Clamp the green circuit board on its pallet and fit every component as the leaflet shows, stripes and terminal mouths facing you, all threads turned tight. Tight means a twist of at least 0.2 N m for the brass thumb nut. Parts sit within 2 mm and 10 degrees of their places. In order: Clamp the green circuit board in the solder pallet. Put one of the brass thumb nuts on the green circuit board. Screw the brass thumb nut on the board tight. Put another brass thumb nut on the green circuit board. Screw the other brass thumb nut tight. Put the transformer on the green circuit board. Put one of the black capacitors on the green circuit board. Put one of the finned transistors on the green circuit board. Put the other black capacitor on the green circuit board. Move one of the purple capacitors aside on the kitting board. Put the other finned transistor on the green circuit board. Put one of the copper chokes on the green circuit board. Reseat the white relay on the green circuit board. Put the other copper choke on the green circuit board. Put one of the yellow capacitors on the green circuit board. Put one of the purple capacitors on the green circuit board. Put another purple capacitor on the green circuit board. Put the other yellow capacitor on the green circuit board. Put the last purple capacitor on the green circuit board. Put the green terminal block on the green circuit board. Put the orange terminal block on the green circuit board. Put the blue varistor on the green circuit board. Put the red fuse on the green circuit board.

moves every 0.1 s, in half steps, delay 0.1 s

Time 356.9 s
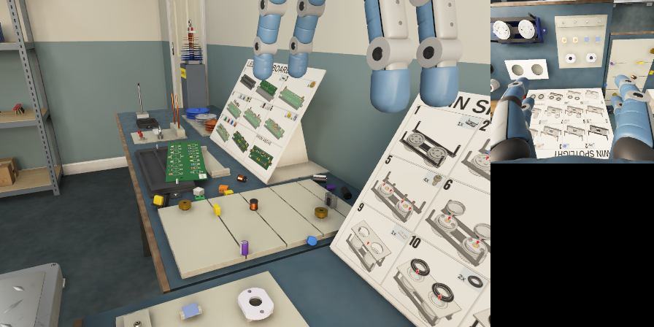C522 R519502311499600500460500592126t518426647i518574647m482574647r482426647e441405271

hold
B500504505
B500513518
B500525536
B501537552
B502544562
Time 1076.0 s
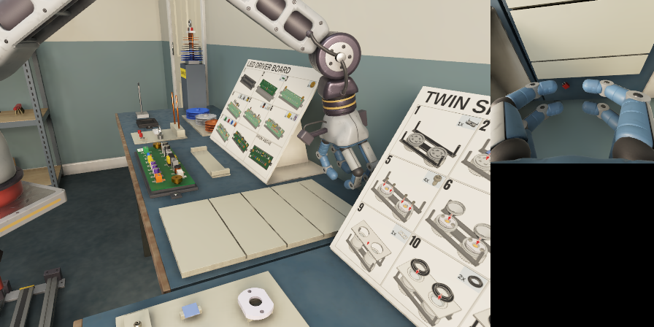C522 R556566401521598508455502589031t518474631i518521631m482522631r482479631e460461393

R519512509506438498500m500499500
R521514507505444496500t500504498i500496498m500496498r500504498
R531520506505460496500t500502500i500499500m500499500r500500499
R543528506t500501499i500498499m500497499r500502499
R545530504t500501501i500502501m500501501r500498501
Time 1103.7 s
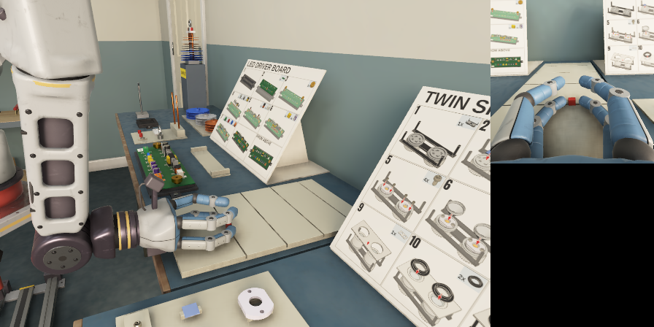C522 R494571375591510540540501408021t518482647i518519647m482519646r482481647e452471340

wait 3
R500494500
R500486500
R500476500
R500470500
R500478500
hold
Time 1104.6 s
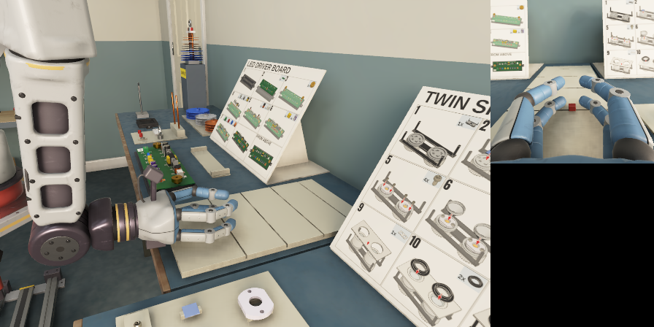C522 R494566375591510540540501408021t518482647i518519647m482519646r482481647e449465342

hold
R500492500507490502500t500503500i500498500m500499500r500502500
R499486498514478504500t500503499i500497499m500498499r500503499
R500486494517460510500t500506498i500491497m500492498r500508497
R500492492513444515500t500501500i500498500m500498500r500502500
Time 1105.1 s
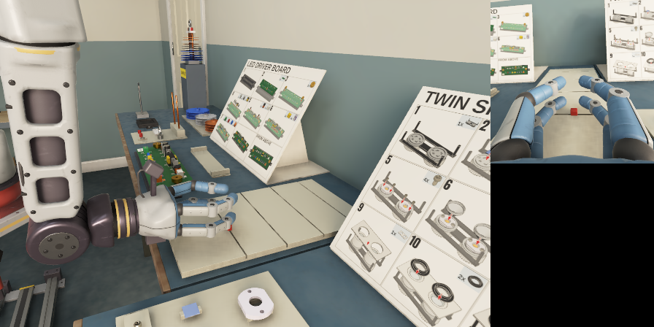C522 R494564375588509547547506412017t518484647i518517647m482518646r482483647e446464340

R501494487500432521500t500502500i500497500m500498500r500502500
R502496487484430525500t500498501i500503501m500502501r500498501
R504496486468432526500m500501501
R504494486457438525500
R507492490449444525500r500499501
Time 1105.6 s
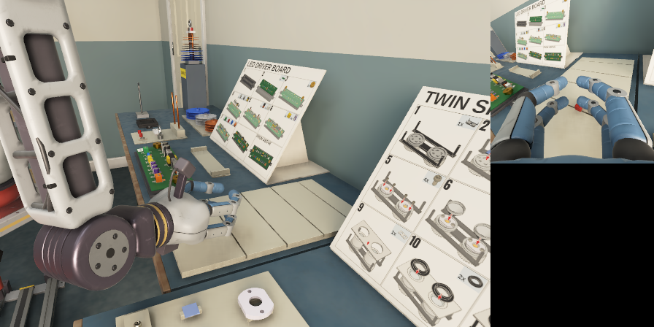C522 R493563373540531586587516454014t518485647i518515646m482515646r482485646e439454341

R509490493443450525500
R510488497436454522500
R508488498433458519500
R507488502432462515500
R507488504429466514500
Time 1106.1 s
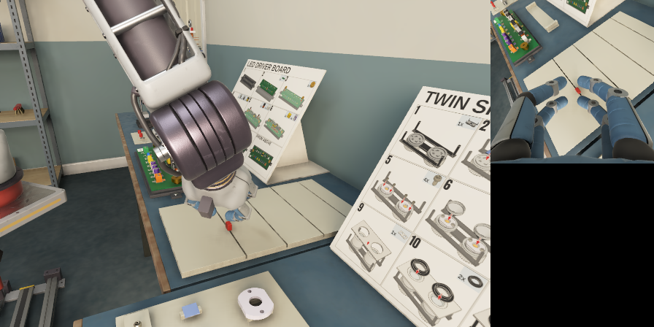C522 R494561371495578562597518485015t518485647i518516646m482516647r482484647e438442361

R506488507427468508500
R505490509426468502500
R503492512428466496500
R502494514428464489500
R499496513433462484500
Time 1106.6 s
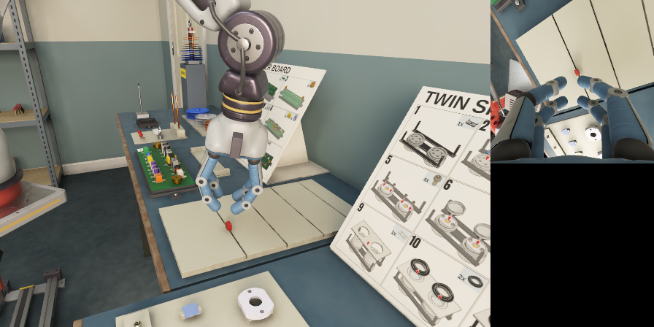C522 R496559371485599498599515504015t518485647i518516646m482516647r482484647e434434383

R498500513442460479500
R496502509454460476500
R496504509464464477500
R497514505478472481500
R497524503488480489500
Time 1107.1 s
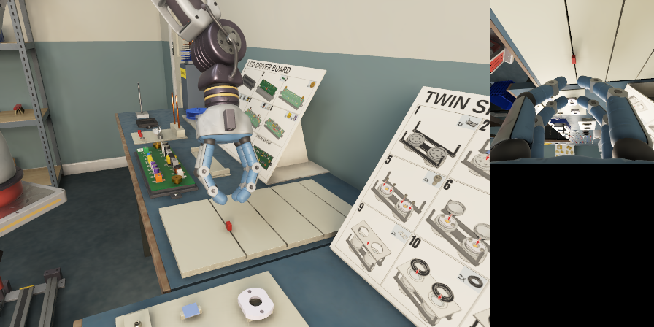C522 R496559372513589456594503533015t518485647i518516646m482516647r482484647e428430395

R498532501495490495500
R500534500
R500524500
hold
hold
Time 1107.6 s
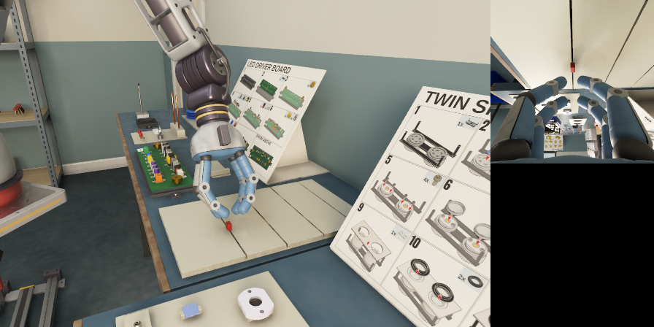C522 R496566373519587454592500539015t518485647i518516646m482516647r482484647e432433396

R499500498
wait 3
R502510499500496500500
R502518499501494502500
R502524499
R501522502500498500500
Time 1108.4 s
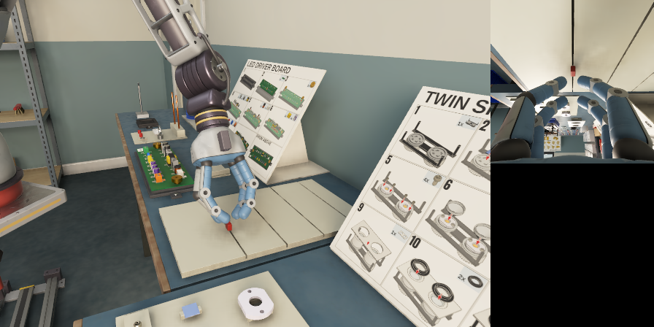C522 R496569372519587455591501541015t518485647i518516646m482516647r482484647e434434396

R501518502500498500500
R500514500
hold
R500504500
R500502500
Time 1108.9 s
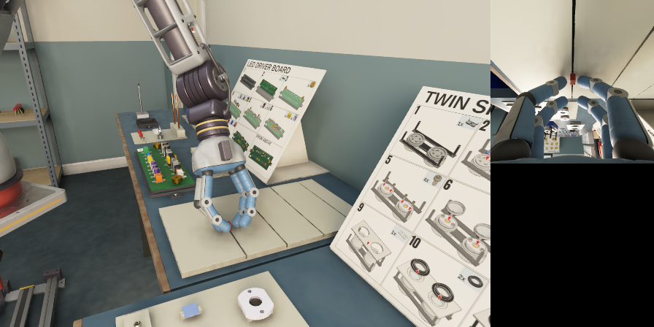C522 R497572372520587455591501542015t518485647i518516646m482516647r482484647e436436396

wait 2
Rt500504500i500497501m500496500r500504500
Rt500505500i500496501m500495500r500506500
Rt500505500i500495500m500495500
Rt500505500i500494500m500495500r500506500
Rt500505500i500494500m500495500r500506500
